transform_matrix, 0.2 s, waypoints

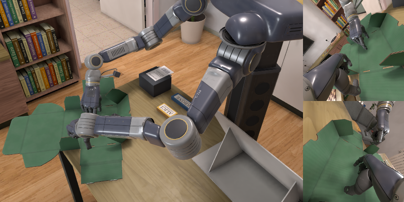R 529 -74 17, 0 1 -100, 27 96 1, 50, tips 16 2 124, 14 90 126, 6 44 69, -10 41 61, -21 40 56. L 577 105 68, 11 -7 -99, -34 93 -10, 29, tips 16 -17 107, 16 -77 107, 7 -43 74, -10 -40 66, -22 -40 59. Base. Camera 447 888 903, -12 -75 -65, -98 17 -1
right matrix: -0.963 0.271 0.004 0.529 0.271 0.962 0.010 -0.074 -0.001 0.011 -1.000 0.017; gripper: 0.050; thumb: 0.016 0.002 0.124; index: 0.014 0.090 0.126; middle: 0.006 0.044 0.069; ring: -0.010 0.041 0.061; little: -0.021 0.040 0.056
left matrix: -0.934 -0.341 0.107 0.577 -0.349 0.934 -0.070 0.105 -0.076 -0.103 -0.992 0.068; gripper: 0.029; thumb: 0.016 -0.017 0.107; index: 0.016 -0.077 0.107; middle: 0.007 -0.043 0.074; ring: -0.010 -0.040 0.066; little: -0.022 -0.040 0.059
base: 0.000 0.000 0.000

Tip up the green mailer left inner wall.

right matrix: -0.964 0.265 -0.002 0.526 0.265 0.964 0.009 -0.076 0.004 0.008 -1.000 -0.002; gripper: 0.035; thumb: 0.015 0.007 0.125; index: 0.015 0.087 0.126; middle: 0.006 0.044 0.070; ring: -0.010 0.041 0.062
left matrix: -0.938 -0.334 0.096 0.565 -0.341 0.937 -0.071 0.154 -0.066 -0.099 -0.993 0.054; thumb: 0.017 -0.017 0.107; index: 0.016 -0.077 0.108; ring: -0.010 -0.041 0.066; little: -0.021 -0.040 0.059
